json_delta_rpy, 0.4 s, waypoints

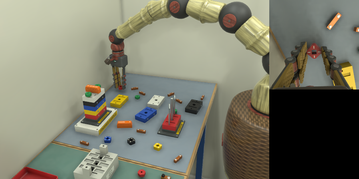R 768 -275 45, 0 0 -100, -93 36 0, 32. Camera 244 1006 705, 29 -84 -45, -95 -30 -5

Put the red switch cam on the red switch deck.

{"arm": {"position": {"x": -68.2, "y": 55.9, "z": 61.8}, "rotation": {"roll": 0.1, "pitch": -0.2, "yaw": 2.8}, "grip": 0.17}}
